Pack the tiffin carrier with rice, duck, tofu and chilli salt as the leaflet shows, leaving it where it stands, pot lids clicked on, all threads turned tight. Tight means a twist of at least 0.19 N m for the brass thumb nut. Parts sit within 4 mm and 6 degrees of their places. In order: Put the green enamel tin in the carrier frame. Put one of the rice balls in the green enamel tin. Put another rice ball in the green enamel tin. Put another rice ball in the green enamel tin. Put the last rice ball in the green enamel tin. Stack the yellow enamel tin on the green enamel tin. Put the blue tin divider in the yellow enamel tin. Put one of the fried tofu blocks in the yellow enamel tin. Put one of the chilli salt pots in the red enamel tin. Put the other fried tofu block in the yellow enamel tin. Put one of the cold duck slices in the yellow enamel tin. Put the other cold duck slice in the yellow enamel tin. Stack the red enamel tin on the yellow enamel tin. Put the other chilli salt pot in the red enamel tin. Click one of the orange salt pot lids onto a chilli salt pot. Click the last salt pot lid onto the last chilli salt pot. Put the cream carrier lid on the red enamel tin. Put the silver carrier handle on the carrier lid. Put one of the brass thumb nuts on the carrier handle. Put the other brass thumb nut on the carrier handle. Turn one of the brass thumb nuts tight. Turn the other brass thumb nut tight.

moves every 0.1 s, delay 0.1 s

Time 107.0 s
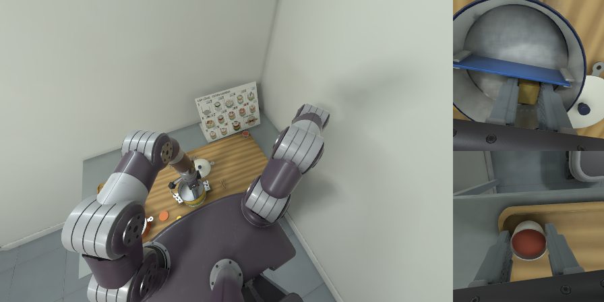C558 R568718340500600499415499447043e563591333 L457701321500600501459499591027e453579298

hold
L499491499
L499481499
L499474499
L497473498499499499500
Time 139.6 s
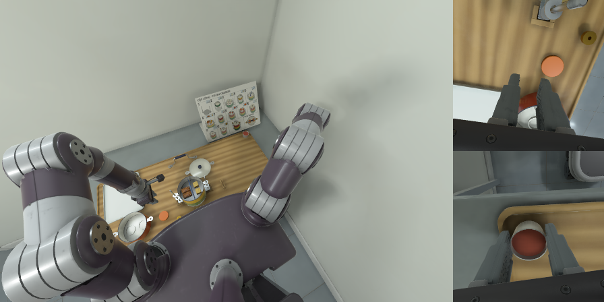C558 R568717340500600499415499447043e563590333 L407689297501600501541501409024e415565281

L439513475
L446515478
L455517481
L470516487
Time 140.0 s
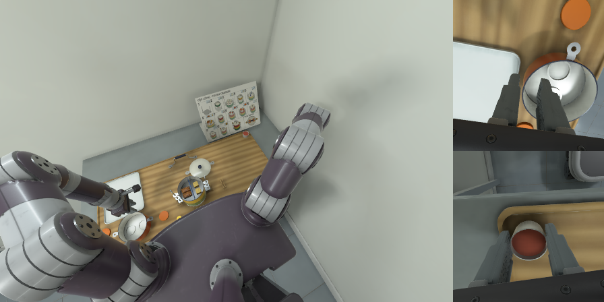C558 R568717340500600499415499447043e564590333 L385695289501600501541501409024e399572275

L483513492
L493507496
hold
L500500499
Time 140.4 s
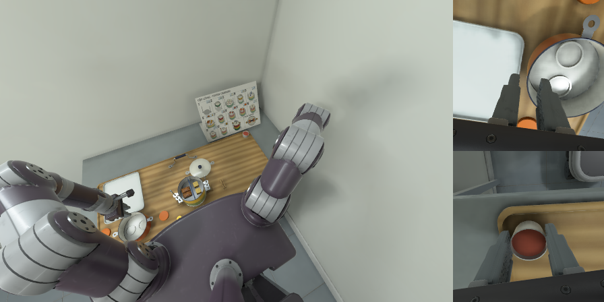C558 R568717340500600499415499448043e563590333 L380699287500600501541501409024e395575274

hold
hold
hold
L500506499
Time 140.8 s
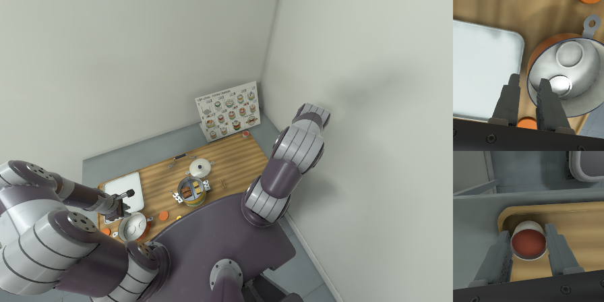C558 R568717340500600499415499447043e563590333 L380699288499600501541501409024e395575275

L500513499
L500520499
L500524499
L500521499500501500500
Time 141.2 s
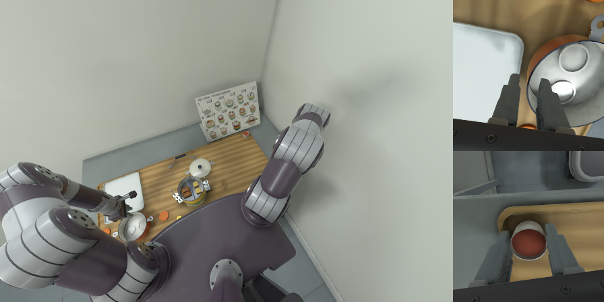C558 R568717340500600499415499447043e563590333 L380707288500600500541501409024e393582277

L500514499
L500508499
L500503499
hold
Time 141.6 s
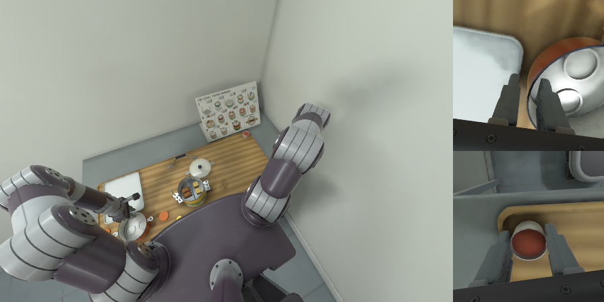C558 R568717340500600499415499447043e563590333 L380711288500600500540500408024e392587277

L500500499
L500500499500500500476
hold
hold
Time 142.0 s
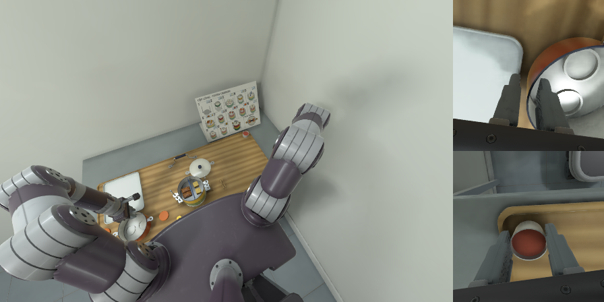C558 R568717340500600499415499447043e563590333 L380711288500600500540500408004e392587278

hold
hold
hold
L500490499e505492497
L501479500e508482495
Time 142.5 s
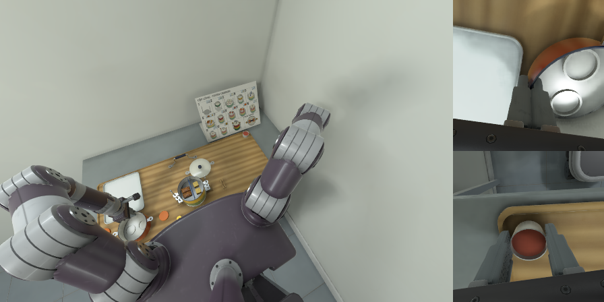C558 R568717340500600499415499447043e564590333 L380710288499600500540501408005e393585277

L503462501e514467492
L506448503
L511443506
L517443510
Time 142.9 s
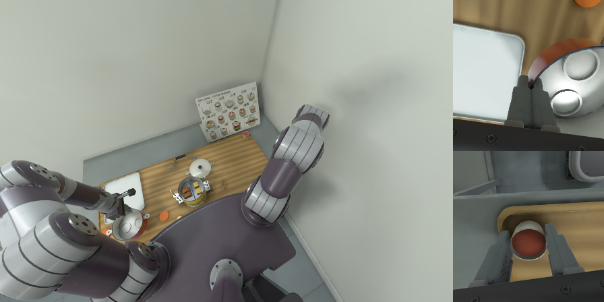C558 R568718340500600499415499448043e563591333 L383692289499600501540501408005e401570273

L524447515
L532452519500500499500
L538459523
L543466526
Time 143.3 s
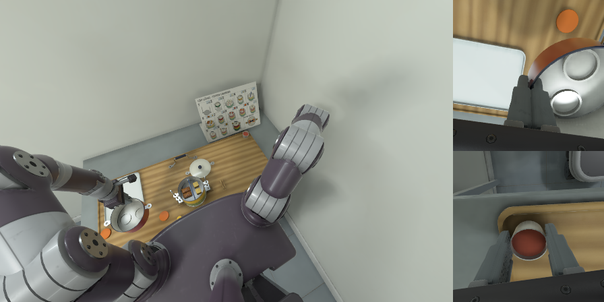C558 R568718340500600499415499448043e563591333 L396671297499600501541501409005e417554270

L547474528
L550479530
L551485531
L551490532
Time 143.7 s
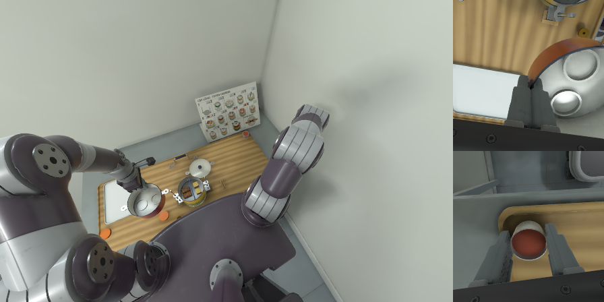C558 R568718340500600499415499448043e563591333 L416662310498600500541501409005e430549272

L551494532
L552498531
L549502529
L543506526
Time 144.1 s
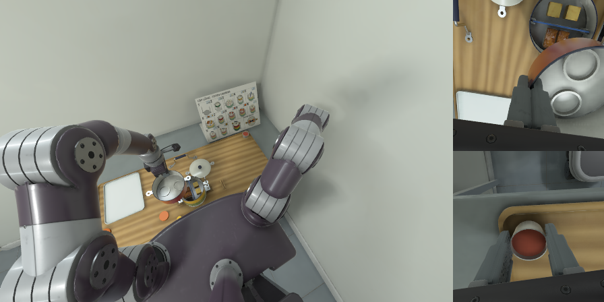C558 R568718340500600499415499448043e563591333 L438662323499600500540501409005e440551279

L531510519
L519514511
L509521504
L503527500
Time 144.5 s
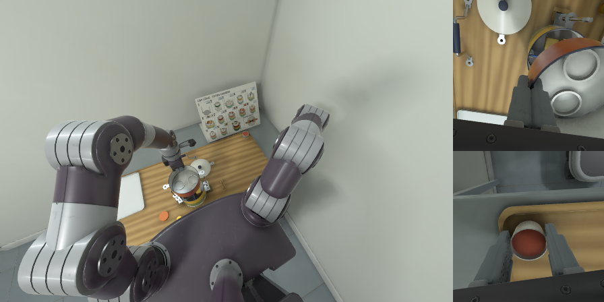C558 R568718340500600499415499447043e563591332 L447668329499600501540501408005e445556286

L501524499
L500517499
L500507499
hold
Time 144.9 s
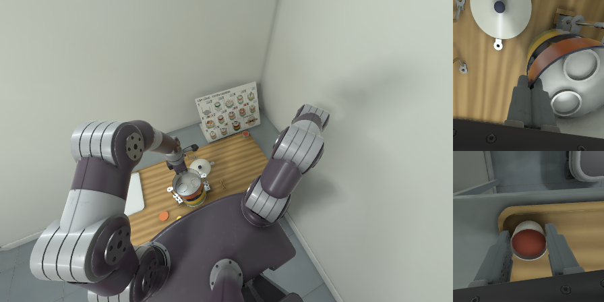C558 R568718339500600499415499447043e563591332 L448676329500600501540501408005e445561290

L499499498
hold
hold
hold
L500500498499499500500
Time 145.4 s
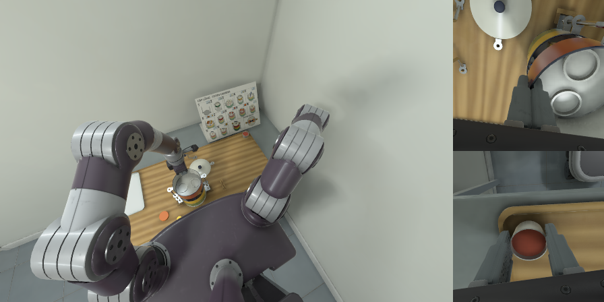C558 R568718340500600499415499447043e563591332 L447676329500600501540501408005e445561290

L500502498498499500500
L500503499
L500504499
L499504499
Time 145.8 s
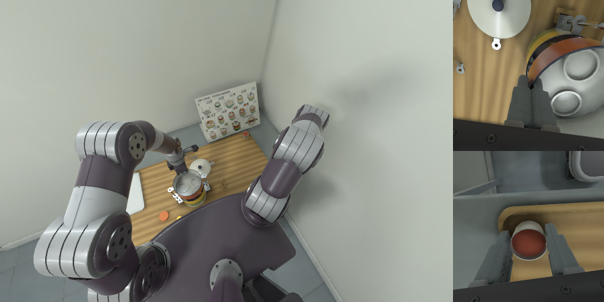C558 R568718340500600499415499447043e563591332 L448678329500600499541500409005e445563291

L499504498
L500505498
L500505499
L500504499
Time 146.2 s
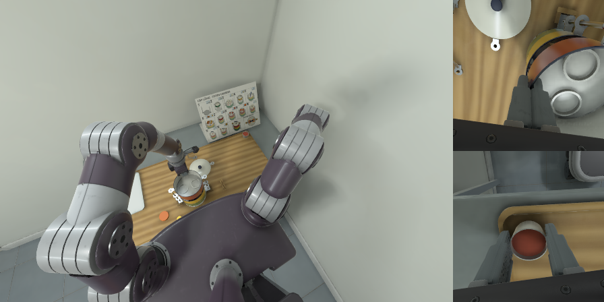C558 R568718340500600499415499447043e563591333 L448680329500600499541500409005e445565293

L500504499500499499500
L500505499
L500505499
L500504499500500500500
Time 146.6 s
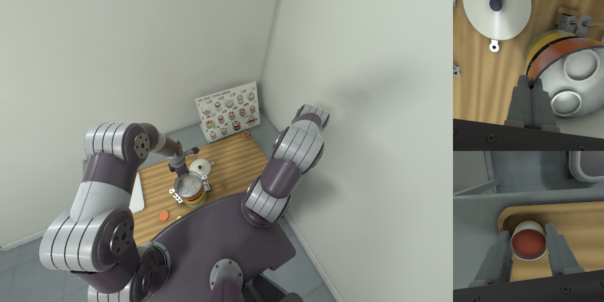C558 R568718340500600499415499447043e563591333 L448683329500600499542499409005e445566294

L500503499
L500502499
hold
hold
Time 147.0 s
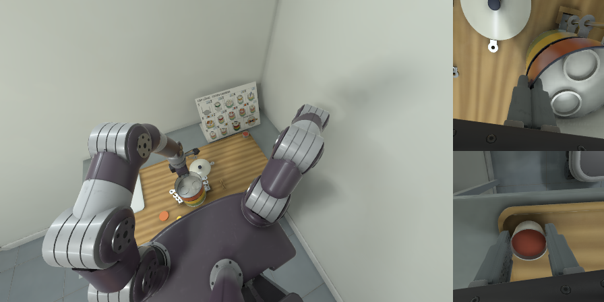C558 R568718340500600499415499448043e563591333 L448684329499600499541499409005e445567295

L499500500
L499499501502500499500
L500499499
L501500497
L499500497
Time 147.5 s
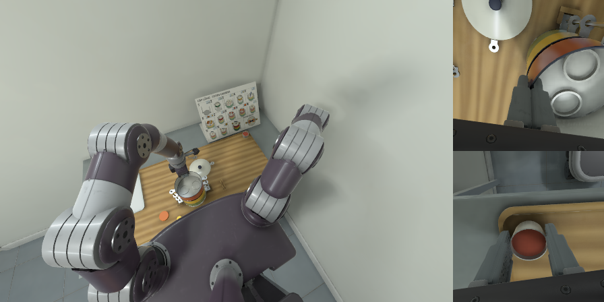C558 R568718340500600499415499447043e563591333 L447684329499600500541500409005e445567294

L498500498
L500499500
L503499500
hold
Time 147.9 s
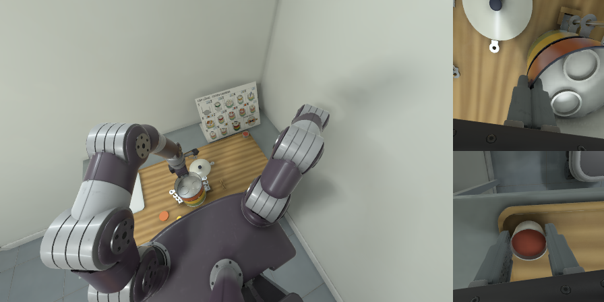C558 R568718340500600499415499447043e563591332 L447684329500600500542500409005e445567294

L500499499
L499499499
hold
hold
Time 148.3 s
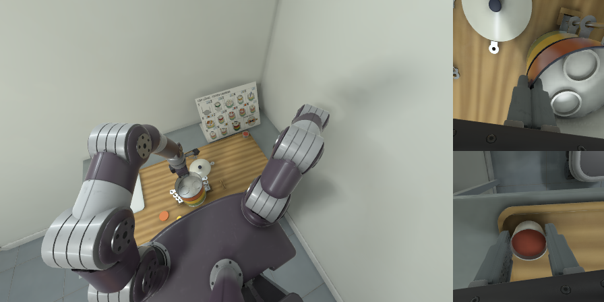C558 R568718340500600499415499447043e563591333 L448685329500600501541500409005e445567294

L499500498
L499502498
L499503498499501500500
L499503498
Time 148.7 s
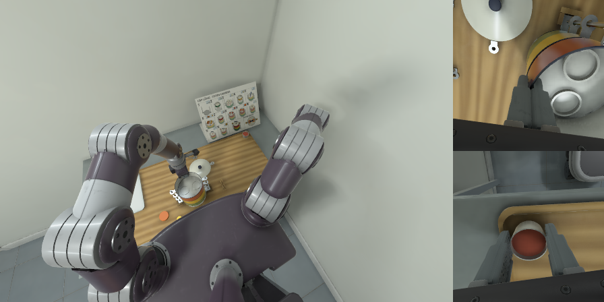C558 R568718340500600499415499447043e563591333 L447686329500600500541500409005e445568295

L500502498500500500500
hold
hold
hold
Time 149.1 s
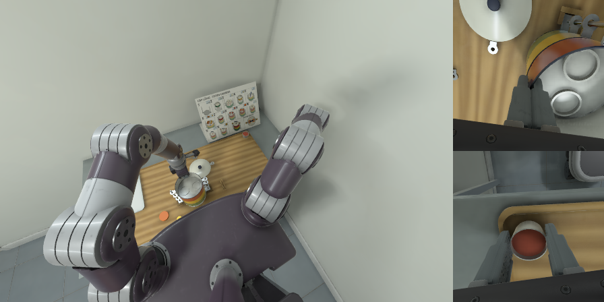C558 R568718340500600499415499447043e563591332 L447686329500600500541500409005e445569295

L499499499500500500514
hold
hold
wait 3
R499490498501499500500 L500491499
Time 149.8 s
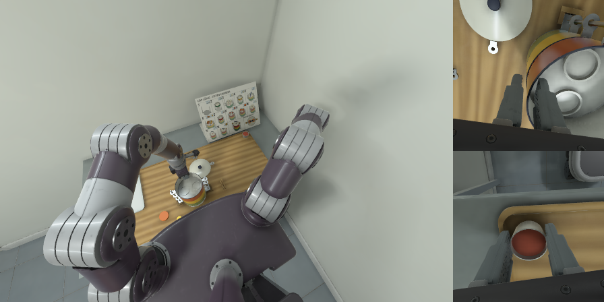C558 R568718340500600499415499447043e563591332 L447686329500600500541500409019e445569295

R496479498501497500500 L500483498
R485467495500492500500 L498478497500502500500
R472459492500486500500 L494478495500506500500
R461458489500483500500 L483481490500515500500
